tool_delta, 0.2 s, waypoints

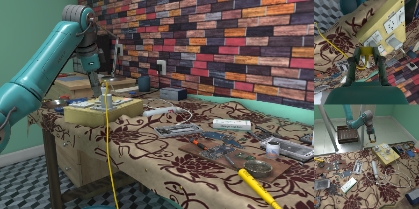R -205 155 902, 5 91 41, -37 -36 85, 35. Camera 303, 0 23 97, 100 2 0

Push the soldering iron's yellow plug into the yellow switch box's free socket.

R521558518507484452467
